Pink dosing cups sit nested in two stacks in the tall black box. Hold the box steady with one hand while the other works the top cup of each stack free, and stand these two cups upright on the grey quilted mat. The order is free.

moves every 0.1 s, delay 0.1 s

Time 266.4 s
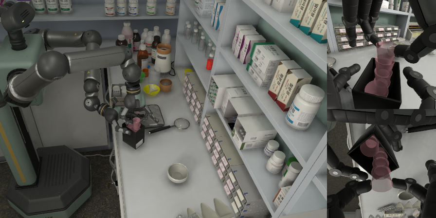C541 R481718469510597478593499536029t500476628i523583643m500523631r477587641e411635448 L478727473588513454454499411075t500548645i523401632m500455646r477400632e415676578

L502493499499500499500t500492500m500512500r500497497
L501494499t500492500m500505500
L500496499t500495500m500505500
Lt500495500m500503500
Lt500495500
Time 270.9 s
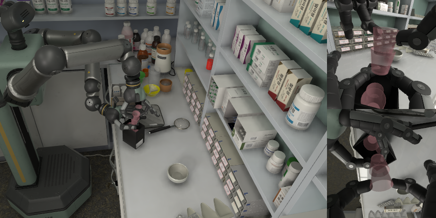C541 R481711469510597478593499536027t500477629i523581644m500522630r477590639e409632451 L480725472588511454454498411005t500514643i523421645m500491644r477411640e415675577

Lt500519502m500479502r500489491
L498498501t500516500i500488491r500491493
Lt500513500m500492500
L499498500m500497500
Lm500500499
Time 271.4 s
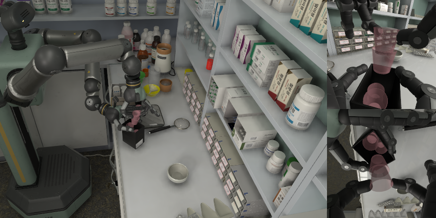C541 R481710469510597478593499536028t500477629i523582644m500522630r477590639e409632451 L479725472588511454454498411052t500536645i523398630m500466647r477398630e415675577

L499498501t500501500m500501500
L499497501t500496500m500501500r500498498
L498493502501500500500t500495500
L497490502503500501500t500495500e502502506
L497489502504500501500
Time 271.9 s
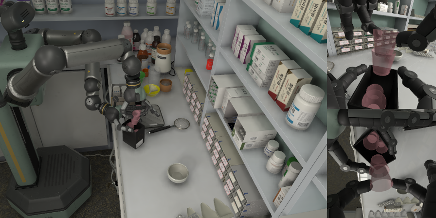C541 R481710469510597478593499536028t500477629i523582644m500522630r477590639e409632451 L479723472588512454454499411054t500538645i523398630m500466647r477399631e415674577

L497489503503500501500
L497488503503500501500
L496489502504499501500
L497490502503499500500
R498499501 L498491502502500500500
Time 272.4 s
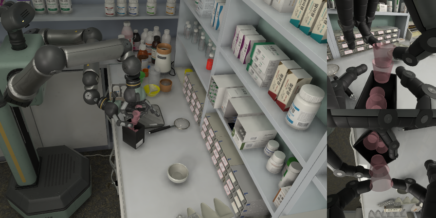C541 R481710469510597478593499536028t500477629i523582644m500522630r477590639e409632451 L478718473588517455454504411051t500535645i523398630m500467647r477399631e415674580

L498492501502500501500
L498494502502500501500
hold
L498498501
hold
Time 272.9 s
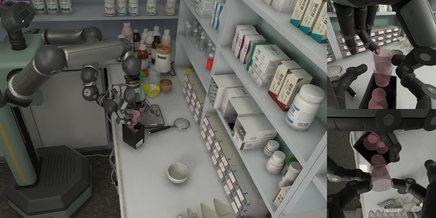C541 R481710469510597478593499536028t500477629i523582644m500522630r477590639e409632451 L478715474588519456454507411051t500535645i523398630m500467647r477399631e415673581

hold
L500499500t500498500m500502500r500498498
Lt500495500m500505500
L500499500t500492500m500508500
Lt500489500m500511500r500498498
Lt500488500m500511500
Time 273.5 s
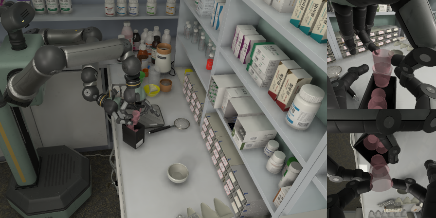C541 R481710469510597478593499536028t500477629i523582644m500522630r477590639e409632451 L478715473588519456454507411044t500532645i523398630m500470647r477399631e415673581

Lt500496499m500506498r500499499
Lt500492498i500502502m500513496r500501501
Lt500487495i500506505m500521492r500504503
Lt500486495i500508507m500521492r500506505
Lt500484495i500507506m500522492r500507505
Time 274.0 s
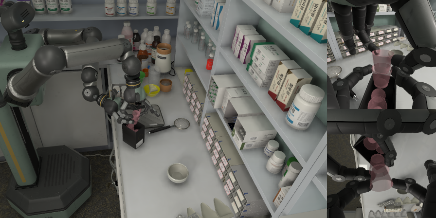C541 R481710469510597478593499536028t500477629i523582644m500522630r477590639e409632451 L478715473588519456454507411028t500524645i523400632m500479646r477402633e415673581

Lt500485495i500507505r500506505
Rt500504498i500501499m500496499r500501499 Lr500506504
Li500504503r500506504
Li500505503
Rm500495499r500498501 Lr500504502
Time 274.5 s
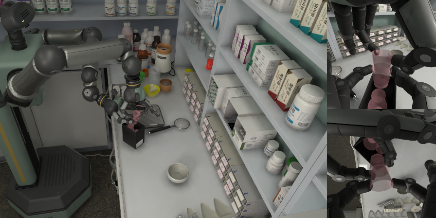C541 R481710469510597478593499536028t500477628i523582643m500522631r477590639e409632451 L478715473588519456454507411027t500524644i523410639m500479646r477411640e415673581

R499500501499500499500 L499500501499500498500i500502501
R499501502498500497500r500496502 L499502502498500497500i500502501r500503501
R499502503497500496500t500503499r500496502 L499503502497500496500i500503502r500504502
R499503503496500495500 L500504502496500495500r500505502
R500504503495500495500r500496502 L500505501496500495500
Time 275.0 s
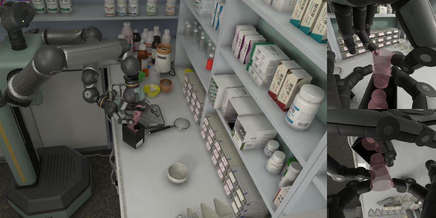C541 R481711470513596475593497536028t500477628i523583643m500523631r477587641e409632450 L479716473588515456454506411027t500523644i523415642m500479646r477416642e415673580

R500504503496500495500 L500505502496500495500i500500499r500504502
R500504503496499495500 L501505502496500495500
R499503503496500495500 L500505502496500495500i500500499r500502501
R499503503497500496500 L500505502497500496500i500504502e499502493
R499504503497500497500 L500504502497500496500i500506503e500505495
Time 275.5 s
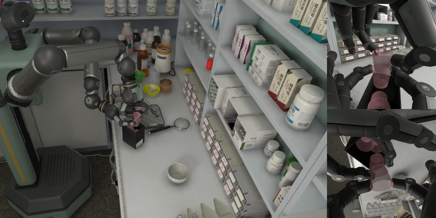C541 R482714471522592468593491537028t500477628i523583643m500522631r477583642e409631451 L480719474589503455455504411027t500523644i523417642m500479646r477422645e413671576

R499504502497500497500 L500505502497500497500e500506495
R499505502 L499505501498500498500e500506496
R499504501 L499504501e501506498
R499504500500500499500 L499503500
R499503501 L499503501
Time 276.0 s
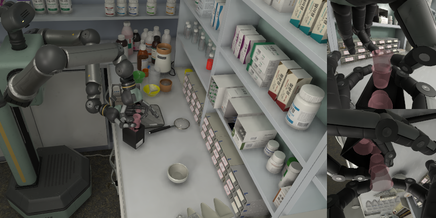C541 R482716471526590465592488537028t500477628i523583643m500522631r477583643e409632451 L480722474589497455455502411027t500523644i523422645m500479646r477422645e414674575

R498502501 L498502501
R499501501 L498501501
R499501501
R499501501 L499501501
hold
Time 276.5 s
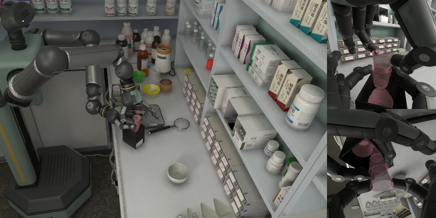C541 R482718471526590465592488537028t500477628i523583643m500522631r477583643e410632451 L480724474589497455455502411027t500523644i523422645m500479646r477422645e414674574

R499501500 L498500500
L498501500
R499501501 L499501501
R499501501t500504499i500498501m500494498r500498501 L499501501
R499501501 L499502501e501504501
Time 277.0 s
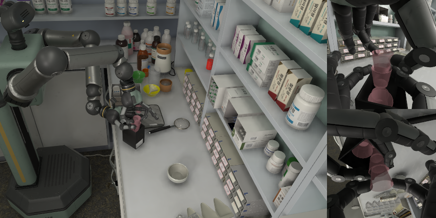C541 R482719471526590465592488537028t500477628i523583643m500522631r477583643e410633451 L480724474589497455455502411027t500523644i523422645m500479646r477422645e414675574

R499502501i500497501m500493497r500497502 Le502507501
R499499501t500505498i500497501m500492496r500497501 L499499501e499498498
Ri500498501m500492497r500497501
Ri500499501
R499499500i500499501r500499501
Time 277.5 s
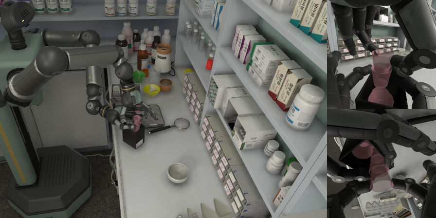C541 R482719471526590465592488537027t500477628i523579644m500522630r477579644e410633451 L480724474589498455455502411027t500523644i523422645m500479646r477422645e414675574

hold
hold
Rt500503500m500495499
Ri500502499r500502499
R499498501i500503499
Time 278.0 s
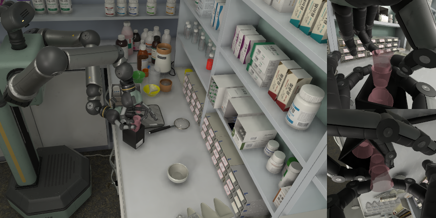C541 R482719471526590465592488537027t500477628i523578645m500522631r477578645e410633451 L480724474589497455455502411027t500523644i523422645m500479646r477422645e414675574

Rt500503499m500495498r500503498
R499498501
hold
R499497500
R499496500i500501499r500501500
R499496501
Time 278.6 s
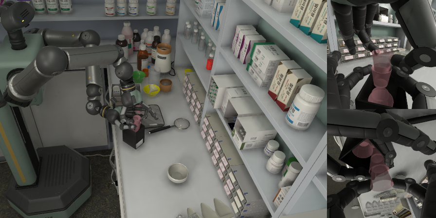C541 R482718471526590465592488537027t500477629i523581644m500522631r477581643e410633451 L480724474589497455455502411027t500523644i523422645m500479646r477422645e414675574

R499495501t500504498i500499500m500493497r500499500
R499494501i500498501m500492497r500498501
R499493501t500505498i500497501m500491496r500497501 L498501501
R499493501t500506497m500490495
R498495501t500507497i500498501m500489495r500498501
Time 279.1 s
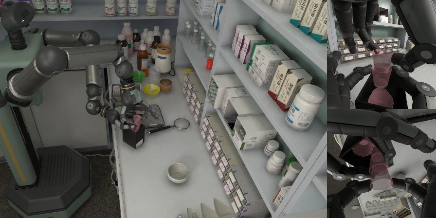C541 R482717471526590465592488537027t500477629i523580644m500522631r477580644e410632451 L480724474589497455455502411026t500523644i523422645m500480646r477422645e414674574

R498497501m500489494
R499497501r500499501
Rt500508496m500488494
hold
hold
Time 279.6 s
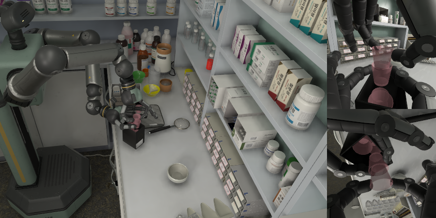C541 R482716471526590465592488537026t500477629i523578645m500521631r477578645e410632451 L480724474589497455455502411025t500522644i523422645m500480646r477422645e414674574

R499498502497500501500
R500499503494500503500
R500499505492500504500
R500498505491500505500e509496534
R501498505491500505500
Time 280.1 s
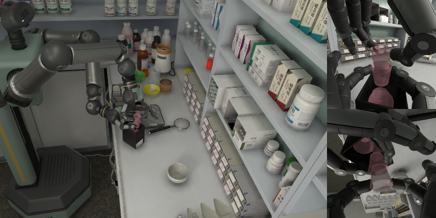C541 R482716472522587456592496538026t500477629i523578645m500521631r477578645e412631457 L480724475589497455455502411025t500522644i523422645m500480646r477422645e414674574

R501498505492500504500
R500500504494500503500 Lt500487496m500522491
R499500503496500501500
hold
hold
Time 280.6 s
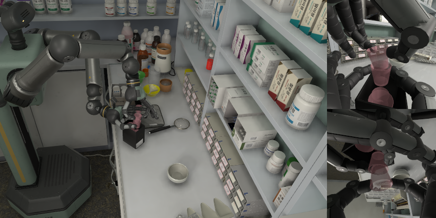C541 R483716473518582446592505538025t500477629i523578645m500521631r477578645e415631470 L480724475589497455455502411025t500521644i523422645m500479646r477422645e414675574

R499500502
hold
hold
R498498501
R498496499501500500500
R498495498504500499500
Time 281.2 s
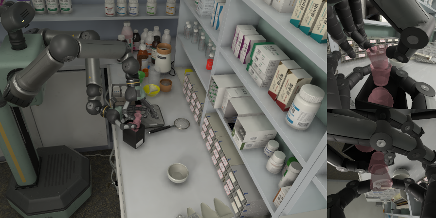C541 R483716473518582446592505538025t500477629i523578645m500521631r477578645e415631470 L480724475589497455455502411025t500521644i523422645m500479646r477422645e414675574

R497494498506500497500
R497493498507501496500
R497492498509501495500
R498491499509500495500
R498492499508500496500
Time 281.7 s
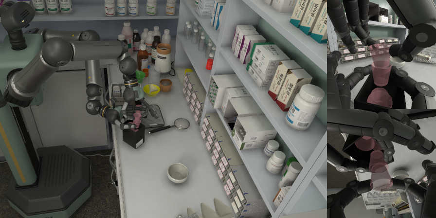C541 R482714472522587456592496538026t500477629i523578645m500521631r477578645e411630460 L480724474589497455455502411024t500522644i523422645m500480646r477422645e414674574

R498496499506500498500
R498498500503500499500
R499498501501500499500
hold
hold
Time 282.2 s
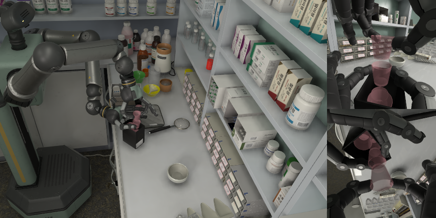C541 R482712471526590464592488537025t500478628i523578645m500521631r477578645e408630452 L480724474589497455455502411024t500522644i523422645m500480646r477422645e414675574

hold
R505497509500501501500 L499499501
R513494518500502501500 L500498501
R521492529499503501500
R526491535499503501500 L501498501
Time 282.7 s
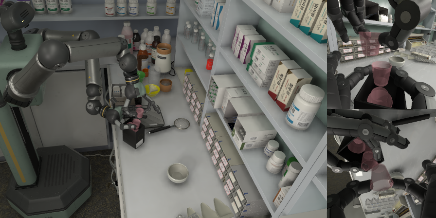C541 R486711476524590464593489535025t500478628i523578645m500521631r477578645e410630457 L480724474589497455455502411024t500522644i523422645m500480646r477422645e414675574

R526493537499503502500e522508556
R523496537499504502500e519512559 Lt500491497m500517494
R518501538499504501500e516516556 L499499501t500497499m500506498
R513507537499502501500 Lt500501500m500499500
R507515536499501500500
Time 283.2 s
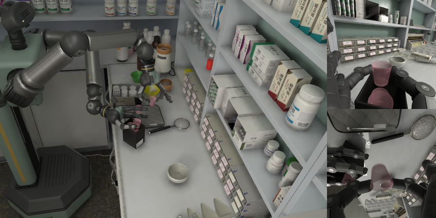C541 R499709497518590461596493529025t500478628i523578645m500521631r477578645e420635487 L481724474589497455455502411026t500523644i523422645m500479646r477422645e414675574

R502524532 Lt500501500
R499532525500499499500 Lm500500499
R498537518500497498500 Lt500503500m500498500
R496541512501496497500 Lt500507500i500492496m500493500r500492496
R496541507502496496500e509510487 Lt500513500i500486492m500489500r500486492
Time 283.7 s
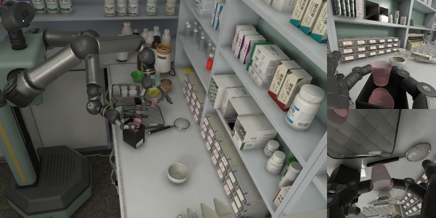C541 R500726511521589460595492531025t500478628i523578645m500521631r477578645e426644498 L481724474589497455455502411031t500525644i523422645m500476646r477422645e414675574

R496537505502496496500 Lt500517500i500483490m500488500r500486492
R496530504501496497500 Lt500516499i500487491m500492500r500487491
R496524504501497498500 Lt500513499i500489492r500489492
R497518502501498499500 Li500492494r500491493
R498512501 Lt500504500i500494495
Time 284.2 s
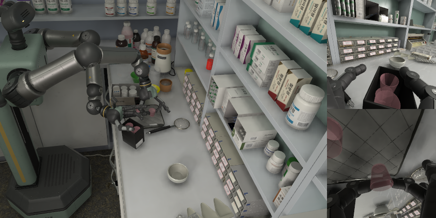C541 R499744513528589464592486537025t500478628i523578645m500521631r477578645e430649492 L481724474589497455455502411061t500543644i523402633m500464646r477403633e414675574

R499507501 Lt500501500r500496497
R499504501 Lt500499501r500497498
R498503500 Lt500497501i500497497
R498503500 Lt500496501i500496496
R499502500 Lt500495501i500496496
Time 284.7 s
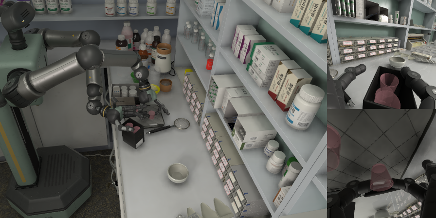C541 R499748513528589464592486537025t500478628i523578645m500521631r477578645e432651491 L481724474589497455455502411062t500544645i523401632m500464646r477397629e414675574

R499501501 Lt500495501
Rt500505499m500491497 Lt500495500
Rt500502499m500497499 Lt500496500
Rt500499500m500500501
hold
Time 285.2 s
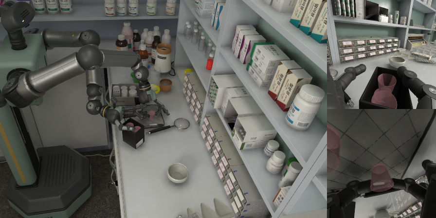C541 R499748513528589464592486537026t500478628i523578645m500522631r477578645e432652491 L481724474589497455455502411056t500538645i523401633m500464646r477397629e414675574

R499501500t500499500m500500499 Li500496496
Rt500496501i500510495m500504500r500510495
Rt500492501i500514492m500508500r500514492
R499498501500500499500t500490502i500514492m500510500r500518489
Rt500492501i500513491r500515489 Li500496496
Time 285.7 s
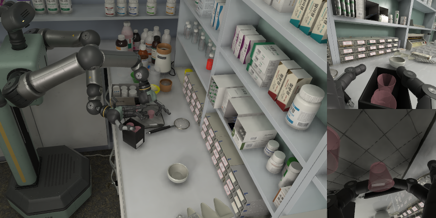C541 R499749513528589464592486537035t500473628i523588640m500526631r477588640e432652491 L481724474589497455455502411055t500537645i523402633m500464646r477397629e414675574

Ri500511492r500511492 Lt500501500
Ri500509493r500506495
Rr500504497
Lt500501500i500496496
hold
Ri500501499 Lt500501500
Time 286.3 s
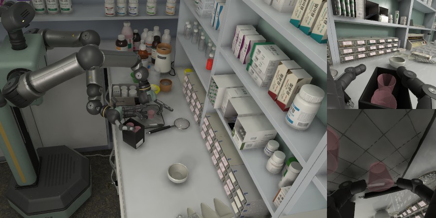C541 R499749513529589464592485537048t500466629i523602630m500532631r477602630e432652491 L481724474589497455455502411056t500537645i523402633m500464646r477397629e414675574

Rr500501499
Li500494494
hold
Li500496496
R498496500 Lt500501499i500496496
R498492500
R499486501 Li500496496
R499481501 Lt500501500
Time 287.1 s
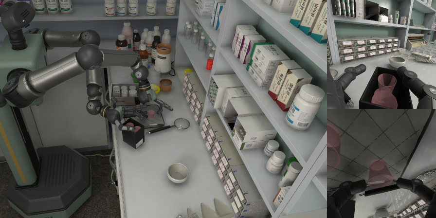C541 R499747513529589464592485537048t500466629i523603629m500532631r477601630e432651491 L481724474589497455455502411056t500538644i523402633m500464646r477397629e414675574

R499475501
R499471500
R499471500 Li500496496
R498476501
R498486501 Lt500500501
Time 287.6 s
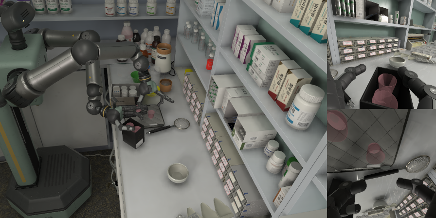C541 R499733513529589465592485537048t500466629i523603629m500532631r477601630e428645490 L481724474589497455455502411057t500539644i523402633m500464646r477397629e414675574

hold
Lt500499501i500496496
hold
Lt500499500
hold
L500498502i500496496
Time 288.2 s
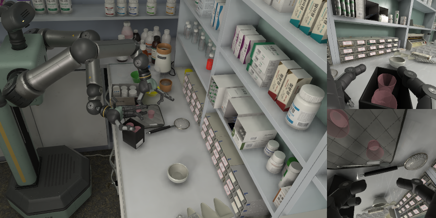C541 R499731513528589464592485537048t500466629i523603629m500532631r477601630e427644490 L481724474589497455455502411056t500538645i523402633m500464646r477397629e414675574

L501498503
L501499503
L500498503
hold
L499496502i500496496
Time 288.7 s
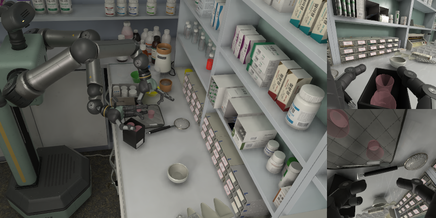C541 R499731513528589464592485537048t500466629i523603629m500532631r477601630e427644490 L481724475589497455455502411056t500538645i523403634m500464646r477397629e414674574

L499495501
L497493500500499504500
L494491500500497509500t500501499m500498500
L493492500501495513500t500505499i500496497m500495500
L493494500501495514500t500508500m500491500
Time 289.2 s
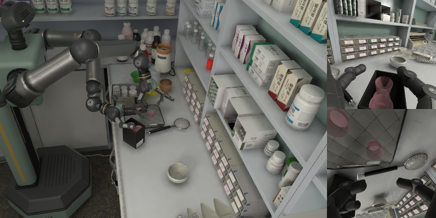C541 R499731513529589464592485537048t500466629i523603629m500532631r477601630e427644490 L481721475590503457457499410056t500538645i523403634m500464646r477397629e415676579

L496496501501497509500t500508500
L498498501500499503500i500496496
hold
L499499501i500496497
Lm500499500
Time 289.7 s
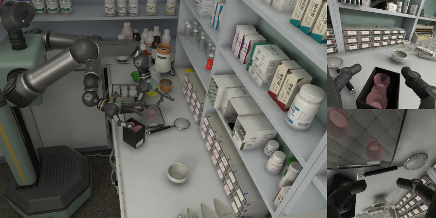C541 R499731513529589464592485537048t500466629i523603629m500532631r477601630e427644490 L479720475591516462462495408073t500546645i523401632m500455646r477397629e417686582

Lt500505501i500500499m500495501r500504503
Lt500514503i500511508m500487502r500513510
Lt500522502i500521514m500481502r500522514
Lt500524499i500524514m500476499r500524513
Lt500517498i500518510r500518509
